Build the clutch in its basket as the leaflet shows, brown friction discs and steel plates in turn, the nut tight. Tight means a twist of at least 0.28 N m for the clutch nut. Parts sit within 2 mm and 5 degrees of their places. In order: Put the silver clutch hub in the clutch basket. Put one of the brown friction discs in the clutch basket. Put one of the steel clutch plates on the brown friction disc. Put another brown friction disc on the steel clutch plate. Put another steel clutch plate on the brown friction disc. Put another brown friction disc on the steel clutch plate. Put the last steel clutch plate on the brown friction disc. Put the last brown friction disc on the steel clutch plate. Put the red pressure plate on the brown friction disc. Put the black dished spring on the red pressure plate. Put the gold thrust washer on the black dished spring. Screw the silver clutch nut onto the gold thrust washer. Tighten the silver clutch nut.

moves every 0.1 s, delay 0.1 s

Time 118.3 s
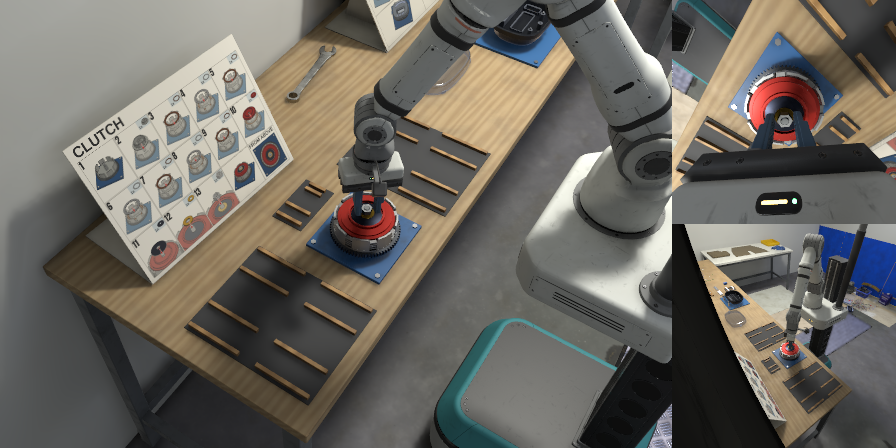C550 R523758472500600500404500472027e581622465

R502500500500467500500
R502500500500487500500
hold
hold
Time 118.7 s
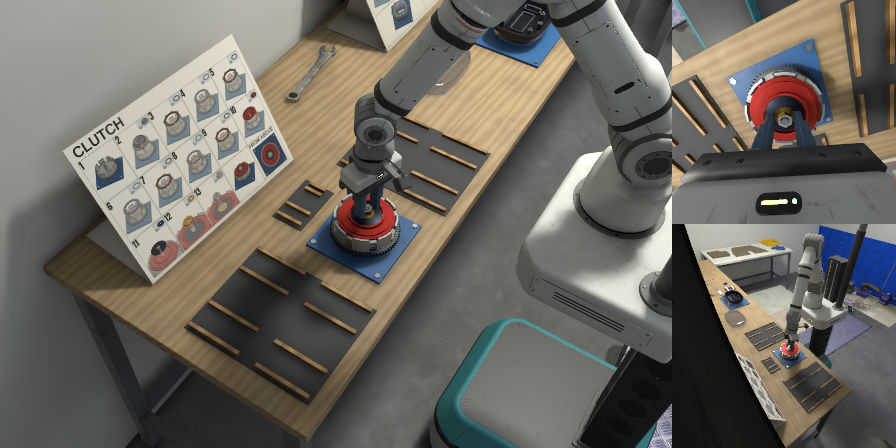C550 R523758472500600500423500437027e581622465

R502500500500501500473
hold
hold
R501501499
hold
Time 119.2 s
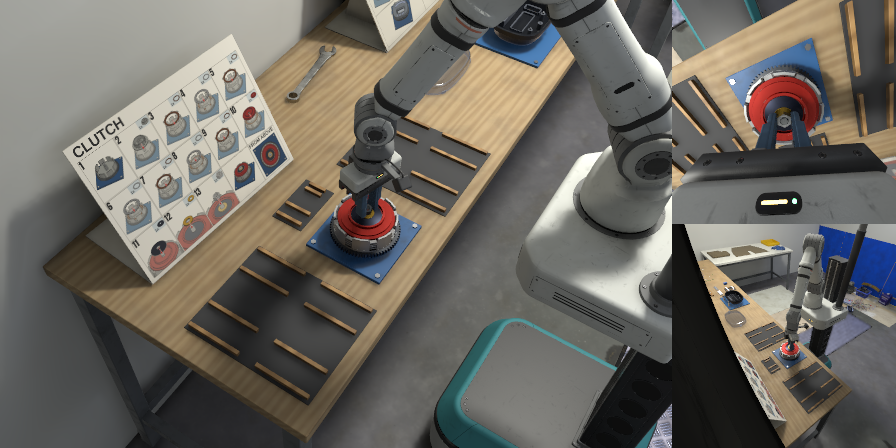C550 R523758472500600500422500437018e581622465

hold
R502501500500503500500
R502501500500522500500
R502501500500543500500
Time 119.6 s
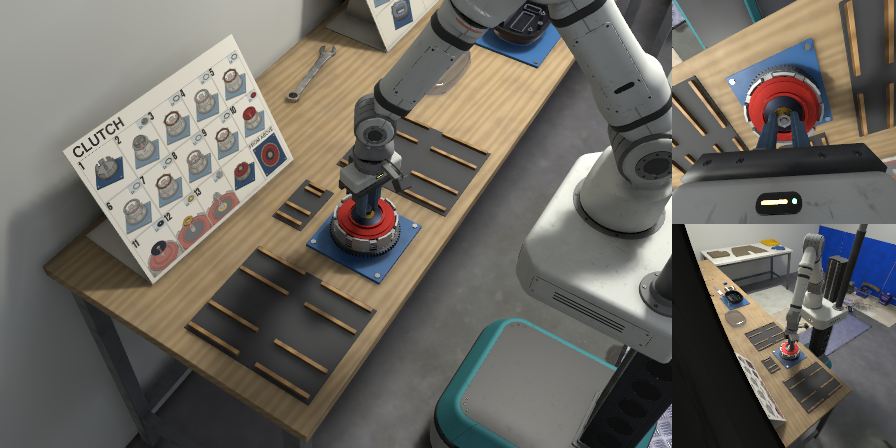C550 R523758472500600500421500438018e581622465

R502501500499553500500
R502501500499555500500
R502501500499556500500
R503501500500556500500
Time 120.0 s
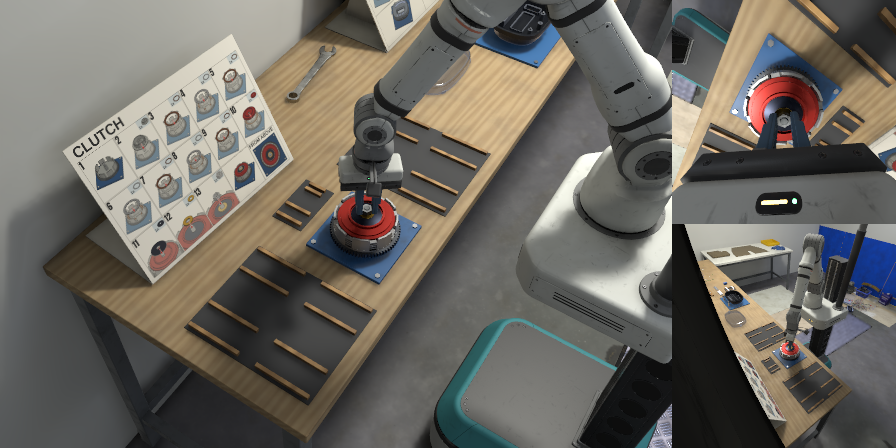C550 R523758472500600500400500502018e581622465

R503501500500556500500
R503501500499556500500
R503501500499555500500
R503501500499555500500
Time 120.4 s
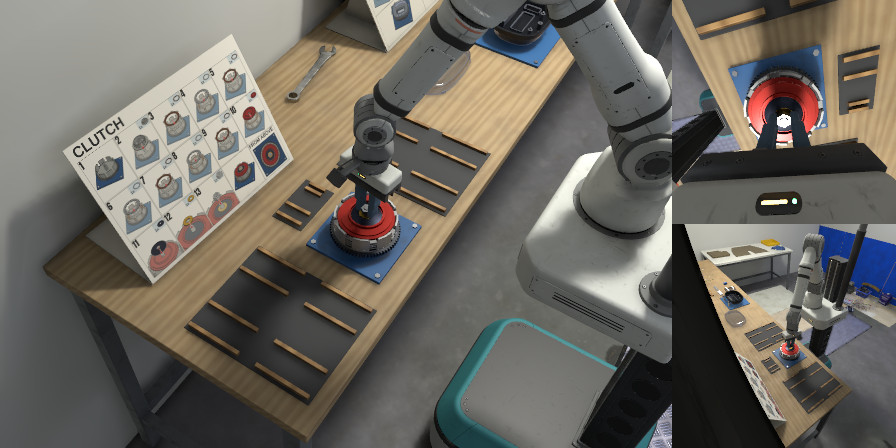C550 R523758472500600500433500574018e581622465

R503501500500556500500
R503501500499556500500
R503501500499556500500
R503501500499556500500
